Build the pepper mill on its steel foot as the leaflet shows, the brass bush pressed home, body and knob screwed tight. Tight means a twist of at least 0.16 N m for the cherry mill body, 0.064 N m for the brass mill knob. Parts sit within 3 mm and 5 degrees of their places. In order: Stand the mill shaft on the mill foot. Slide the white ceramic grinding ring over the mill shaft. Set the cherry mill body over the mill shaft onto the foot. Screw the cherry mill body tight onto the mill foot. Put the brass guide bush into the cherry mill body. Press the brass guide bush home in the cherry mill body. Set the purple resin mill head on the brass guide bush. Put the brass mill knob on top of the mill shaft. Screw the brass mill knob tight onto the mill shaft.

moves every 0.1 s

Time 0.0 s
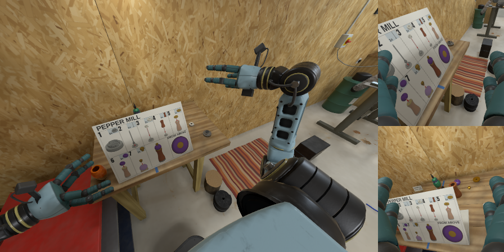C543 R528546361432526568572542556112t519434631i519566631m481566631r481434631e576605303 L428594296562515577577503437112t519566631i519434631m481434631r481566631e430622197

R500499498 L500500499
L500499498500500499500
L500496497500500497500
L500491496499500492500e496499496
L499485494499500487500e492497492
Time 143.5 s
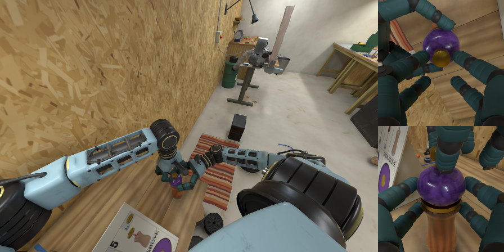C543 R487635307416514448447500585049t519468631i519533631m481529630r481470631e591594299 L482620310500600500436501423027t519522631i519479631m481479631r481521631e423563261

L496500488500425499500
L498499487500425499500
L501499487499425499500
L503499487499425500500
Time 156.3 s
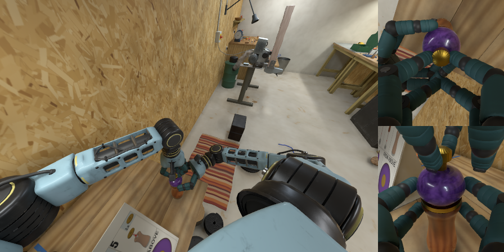C543 R487635307416513448447500585049t519468631i519533631m481530631r481470631e591594298 L486621311501600500400501501014t519515630i519485630m481495627r481505627e426562262

L510499495501570500500
Rt500508499m500492498r500511497 L509499493500570500500
L508500491500570500500
L506500492500557500500t500483493i500526487r500485492e503498501
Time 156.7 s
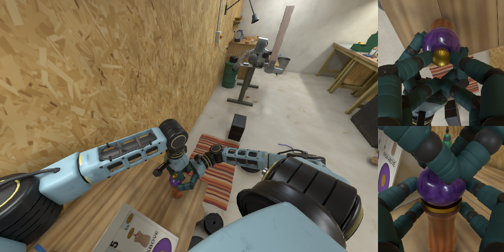C543 R487635307416514448448500585049t519468631i519533631m481530631r481471631e591594299 L489621310501600500433501574015t518515630i519485630m481494627r481505627e428561263

L504499494500536500500e501496500
Ri500487498m500491499
hold
L499500498t500484494i500525488m500514493r500486493
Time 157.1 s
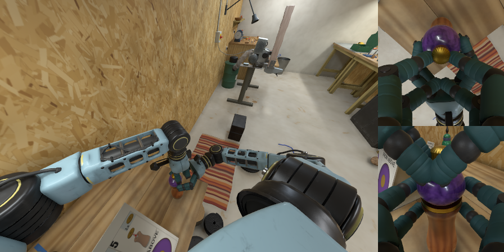C543 R487635307416514448448500585049t519468631i519533631m481530631r481471631e591594298 L490621309501600499459501591014t519515630i519485630m481495627r481505627e428561263

Lt500485494
Lt500489496i500519492m500510495r500490495
Lt500496499i500507498m500504498r500496498
L499499498t500501500i500499500m500499500r500501500
Lt500503500i500497500m500497500r500503500
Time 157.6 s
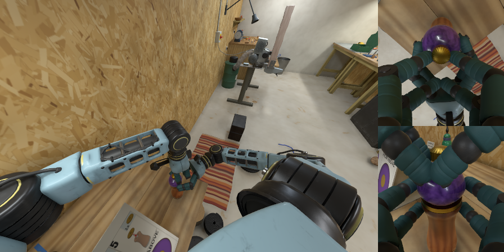C543 R487635307416514448448500585049t519468631i519533631m481530631r481471631e591594298 L490621309501600499459501591017t519517631i519483631m481493628r481507628e428561263

Ri500488497m500492498r500509498 Lt500504500i500496500m500496500r500504500
hold
hold
Lm500493502r500507502
